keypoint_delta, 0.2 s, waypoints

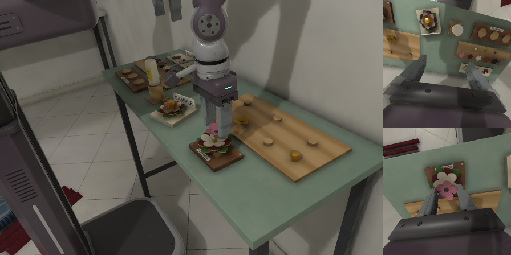R 17 348 532, 0 100 0, -51 0 86, 46. L -86 166 842, 0 100 0, -51 0 86, 94. Base. Camera 423, -6 55 83, 99 11 0

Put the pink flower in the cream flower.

R492504495496500505501500498 L500500500500500501500500501 B500500500
